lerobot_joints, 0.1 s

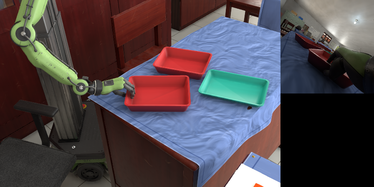R joints -35 37 78 33 35, 307 -369 778, 55 17 -82, 81 14 57, 6, tips 16 38 123, 21 61 125, 2 57 125, -13 54 121. Torso joints 786. Camera 422 -1433 1621, -5 78 -62, 100 1 -7
{"j1.pos": -35.2, "j2.pos": 37.4, "j3.pos": 77.7, "j4.pos": 33.1, "j5.pos": 34.9, "grip.pos": 7, "thumb_x.pos": 15.9, "thumb_y.pos": 37.6, "thumb_z.pos": 123.3, "index_x.pos": 20.7, "index_y.pos": 61.0, "index_z.pos": 125.4, "middle_x.pos": 2.4, "middle_y.pos": 56.6, "middle_z.pos": 124.5, "ring_x.pos": -12.7, "ring_y.pos": 54.1, "ring_z.pos": 121.2, "t1.pos": 785.6}

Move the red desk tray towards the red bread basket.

{"j1.pos": -35.2, "j2.pos": 37.4, "j3.pos": 77.7, "j4.pos": 33.1, "j5.pos": 34.8, "grip.pos": 21, "thumb_x.pos": 15.0, "thumb_y.pos": 29.4, "thumb_z.pos": 123.8, "index_x.pos": 20.7, "index_y.pos": 64.7, "index_z.pos": 125.4, "middle_x.pos": 2.9, "middle_y.pos": 63.7, "middle_z.pos": 125.0, "ring_x.pos": -12.6, "ring_y.pos": 63.9, "ring_z.pos": 121.2, "t1.pos": 785.6}
